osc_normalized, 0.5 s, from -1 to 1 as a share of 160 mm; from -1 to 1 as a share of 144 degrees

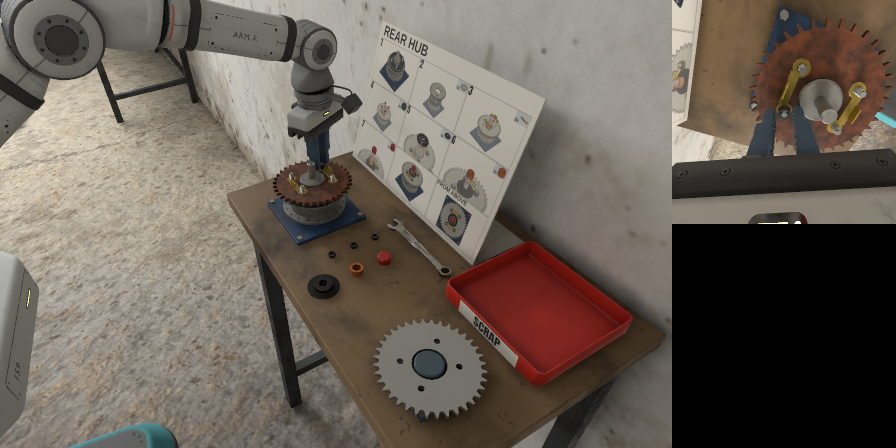R 731 162 98, 0 0 -100, -83 -56 0, 18. Base. Camera 498 -594 605, 25 72 -65, 93 -36 -4

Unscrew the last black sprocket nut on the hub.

[0.025, -0.001, -0.003, 0.000, 0.001, -0.352, 0.83, 0.000, 0.000, 0.000]
